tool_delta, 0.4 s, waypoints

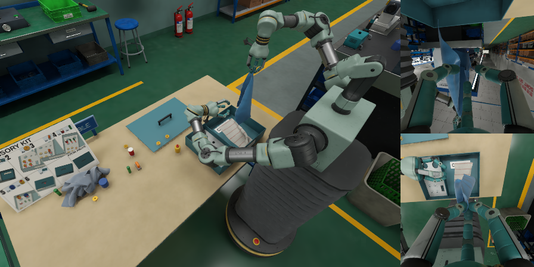R 309 592 934, 0 100 1, 98 0 17, 0, tips 0 -8 149, 7 6 149, -3 5 146. L 198 822 897, 83 25 49, -55 47 69, 35, tips 0 25 147, 22 -13 146, -22 -13 146. Base. Camera 1062, 4 77 64, 100 -5 0

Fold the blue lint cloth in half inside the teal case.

R500500500500500500505t500516491i483488488m513490491 L493510513514504532501t500500500i500500500m500500500
